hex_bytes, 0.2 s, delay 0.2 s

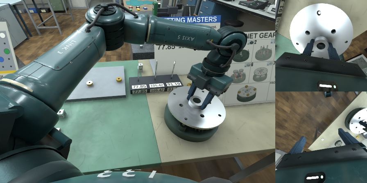R 430 112 74, 0 100 0, -86 0 51, 110. L 208 341 313, -8 99 -6, 57 0 -82, 46. Base. Head 30 43. Camera 446, 0 69 73, 100 0 0

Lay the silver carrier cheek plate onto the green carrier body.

80080080080080080000080680483A800800800AA8800800800800800
